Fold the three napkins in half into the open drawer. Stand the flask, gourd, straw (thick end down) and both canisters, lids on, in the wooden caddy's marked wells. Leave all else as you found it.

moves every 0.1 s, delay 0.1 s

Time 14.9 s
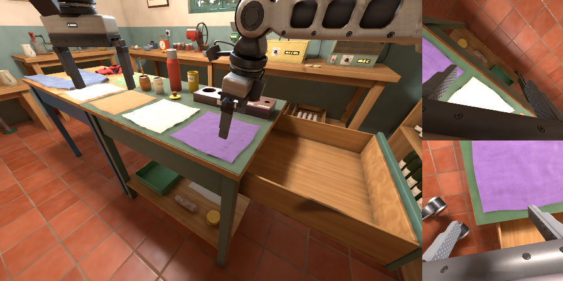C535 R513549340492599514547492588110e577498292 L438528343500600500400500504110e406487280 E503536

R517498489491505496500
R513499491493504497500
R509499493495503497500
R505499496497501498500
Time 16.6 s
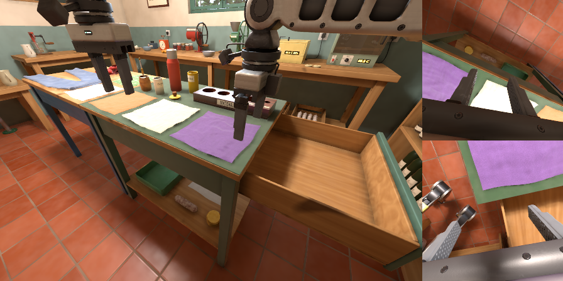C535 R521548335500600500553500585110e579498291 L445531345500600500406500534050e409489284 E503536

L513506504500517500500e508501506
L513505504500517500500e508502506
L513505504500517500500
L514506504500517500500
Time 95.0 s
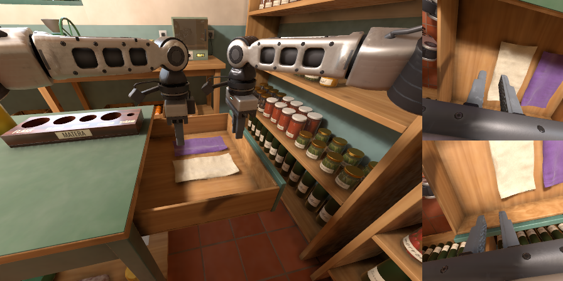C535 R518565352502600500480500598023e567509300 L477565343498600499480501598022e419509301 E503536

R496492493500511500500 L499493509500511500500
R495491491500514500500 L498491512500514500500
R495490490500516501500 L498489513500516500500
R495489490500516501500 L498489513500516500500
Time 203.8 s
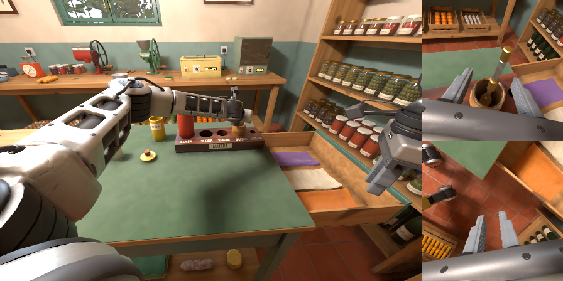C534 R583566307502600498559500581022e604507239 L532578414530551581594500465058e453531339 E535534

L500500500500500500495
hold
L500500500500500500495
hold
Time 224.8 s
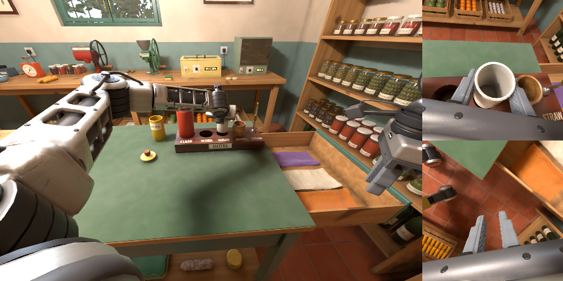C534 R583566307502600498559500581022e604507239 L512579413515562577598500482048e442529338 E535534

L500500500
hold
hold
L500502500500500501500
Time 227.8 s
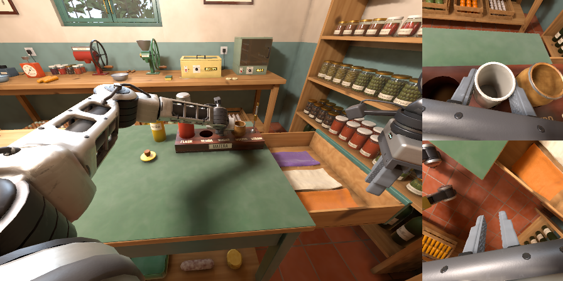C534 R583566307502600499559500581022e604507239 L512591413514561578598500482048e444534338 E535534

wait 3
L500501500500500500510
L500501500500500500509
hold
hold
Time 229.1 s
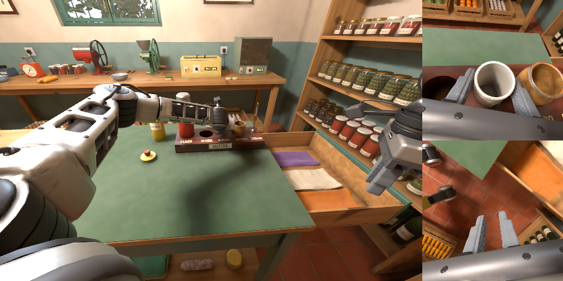C534 R583566307502600498559500581022e604507239 L512591413514562578598500482057e443534338 E535534

L496485480
L493481475
L490479471
L492485479
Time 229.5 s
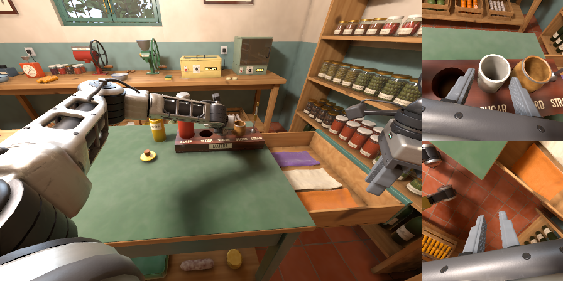C534 R583566307502600498559500581022e604507239 L510584404514561578598500482057e437531337 E535534

hold
hold
hold
L487495488500497500495
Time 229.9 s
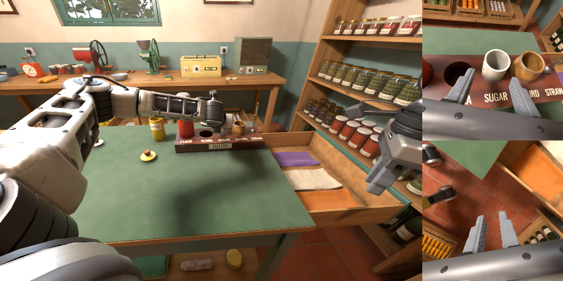C534 R583566307502600498559500581022e604507239 L508580399514561578598500482057e433530335 E535534

L474490477500494500500
L467489473500494500495
L465491475500494500495
L464493477499493500495
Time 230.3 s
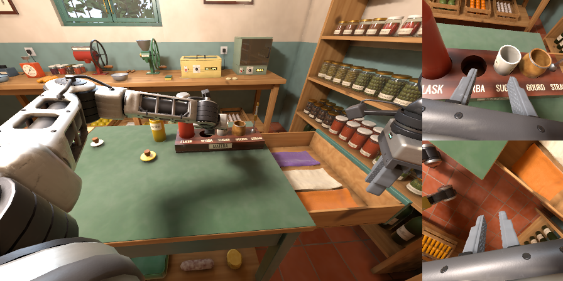C534 R583566307502600498559500581022e604507239 L499577391510561578599500488050e425530332 E535534

L463494478499493500497
L461496482500494501500
L459498486500494501500
L458501492499494500500
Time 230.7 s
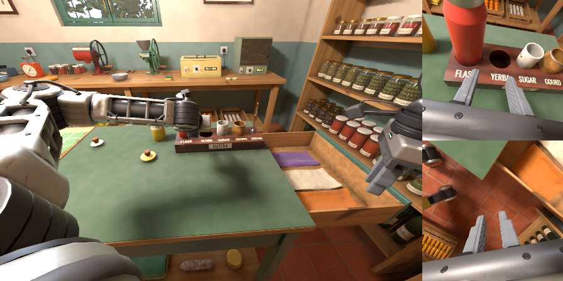C534 R583566307502600498559500581022e604507239 L483575382502562579600500497044e412531325 E535534

L457503496500495500500
L457504498500495500500
L457504498499495500500
L457503498499495500500
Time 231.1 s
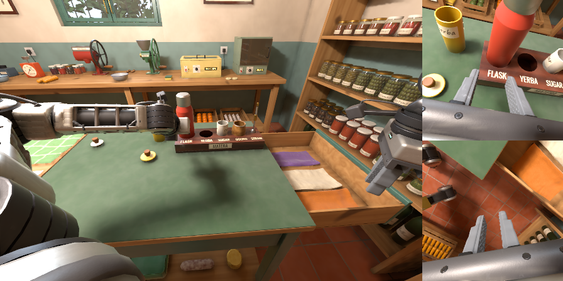C534 R583566307502600498559500581022e604507239 L465576379496562578600500505044e399534313 E535534

L457503497500494500500e480509468
L457504497500494500500e482512468
L457504498500495500500
L457504498499495500500
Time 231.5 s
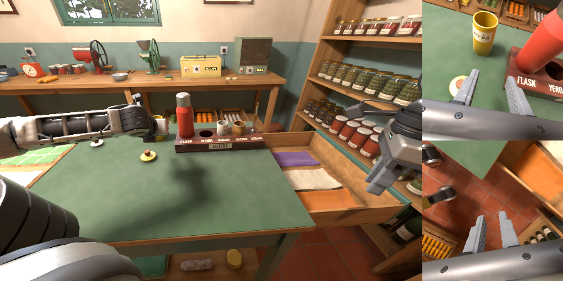C534 R583566307502600498559500581022e604507239 L446577378490563577599500513044e389538299 E535534

L457503498499495500500
L457504500500495500500
L457505501500495501500e493507474
L457505504500495501500
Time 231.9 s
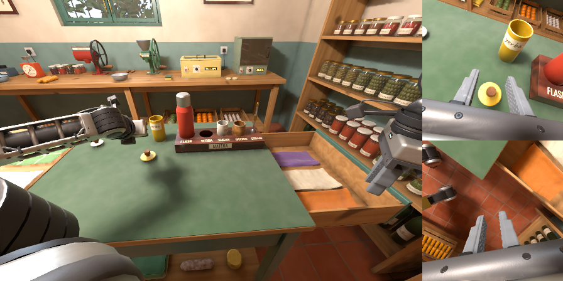C534 R583566307502600498559500581022e604507239 L427579377484563576598500520044e384541285 E535534

L458506507500495500500
L458507508499495500500
L458507508499495500500e498501490
L459507508500495500500e499504492
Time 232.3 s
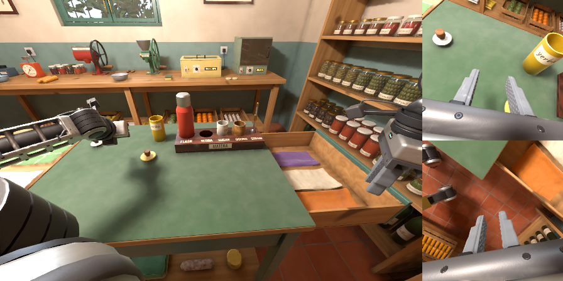C534 R583566307502600498559500581022e604507239 L409581380479564574596501527044e382542278 E535534

L459507507500495500500e499502493
L459506508500495500500e499499496
L459507509500495500500e500499501
L460509511500496500500e501501505
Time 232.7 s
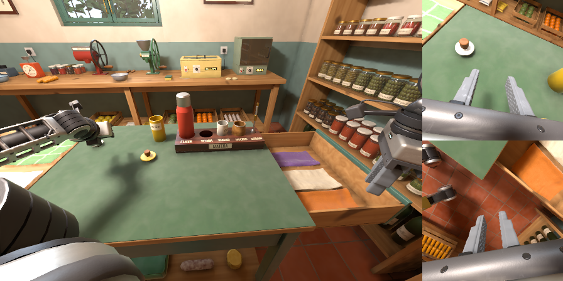C534 R583566307502600499559500581022e604507239 L391584383473564572594501534044e382542275 E535534

L462511512500497500500
L469511513
L476510512
L483508510
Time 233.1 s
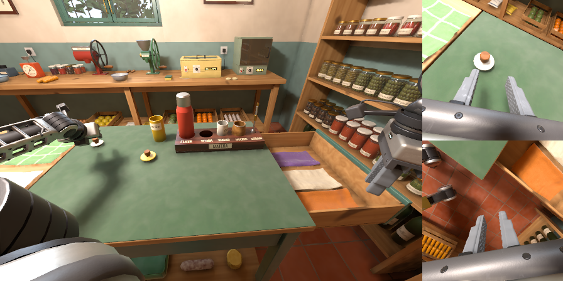C534 R583566307502600499559500581022e604507239 L375589388470564571592500539044e382542278 E535534

L488507507
L494504504
L498501501
hold
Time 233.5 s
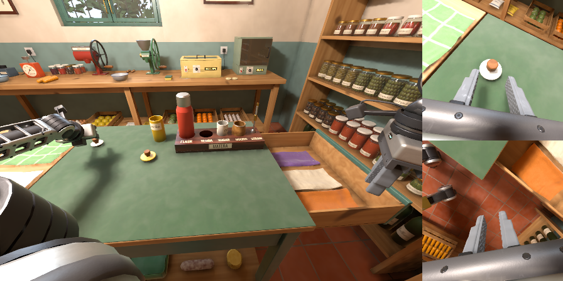C534 R583566307502600498559500581022e604507239 L369592391470564571592500538044e383541282 E535534

hold
L499502503e501503503
L497505506e502503507
L496509510e503500511
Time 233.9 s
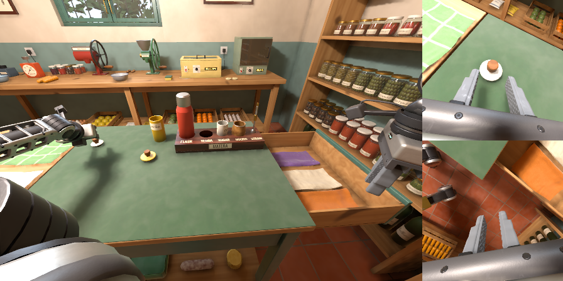C534 R583566307502600498559500581022e604507239 L369592392470564571592500538044e383541282 E535534

L495512512e504499515
L495513513e506499517
L495512514499500499500e507498518
L495512514
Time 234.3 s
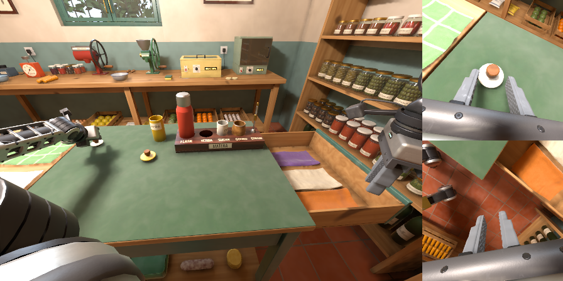C534 R583566307502600499559500581022e604508239 L366598397470564571592500539044e385542288 E535534

L495513512
L496509510
L496507507
L498504504
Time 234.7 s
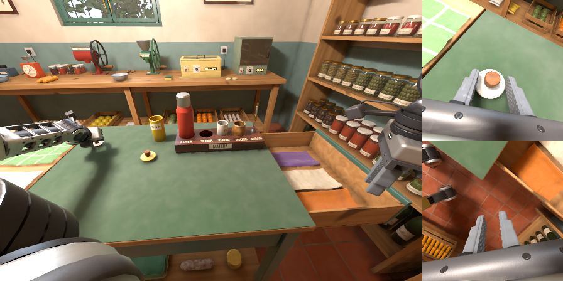C534 R583566307502600498559500581022e604507239 L364602402471565570592500538044e388540297 E535534

hold
hold
L500499500500500500492
hold
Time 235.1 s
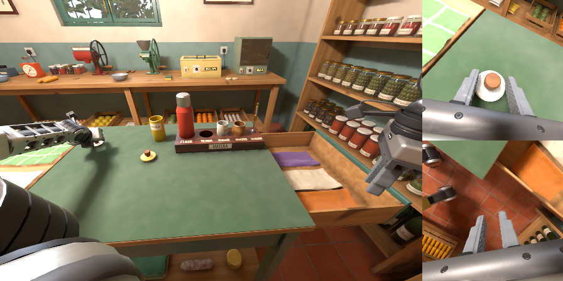C534 R583566307502600498559500581022e604507239 L364603403471565570592500538043e389539298 E535534

L500500500500500500492
hold
L499500500500500500492
hold
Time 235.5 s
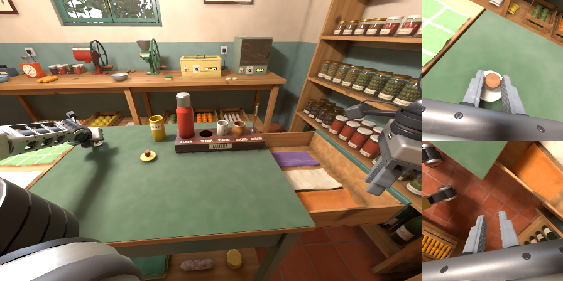C534 R583566307502600498559500581022e604507239 L364603403471565570592500538023e389539298 E535534

L500500500501500500492
hold
L500500500500500500492
hold
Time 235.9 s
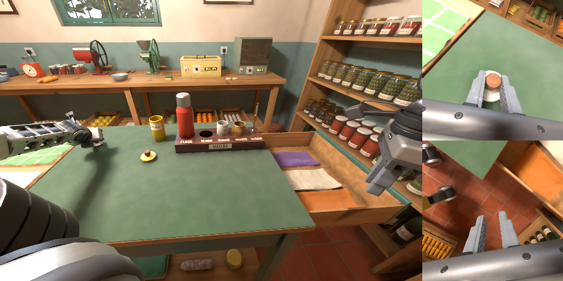C534 R583566307502600498559500581022e604507239 L364603403471564571592500538022e389540298 E535534

hold
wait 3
L501495499
L503488497
L504481495
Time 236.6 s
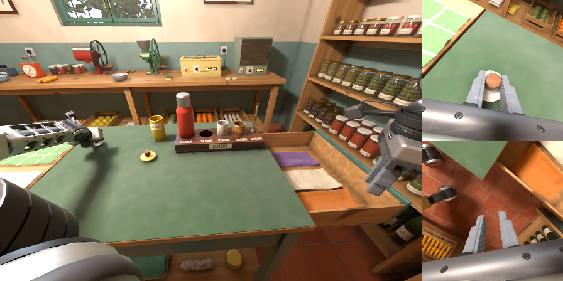C534 R583566307502600498559500581022e604507239 L364602403471565571592500538022e389539298 E535534

L507477494
L514475490500501500500
L521474486500502500500e492506478
L527478482500503500500
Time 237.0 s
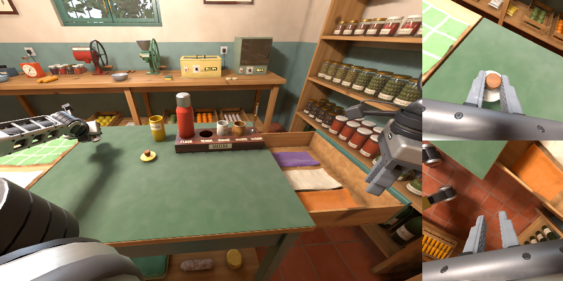C534 R583566307502600498559500581022e604507239 L368593400471565571593500538022e386540291 E535534

L531484480500504500500
L533487480500504500500
L533488480500504500500e496504482
L533488480500504500500e497505484
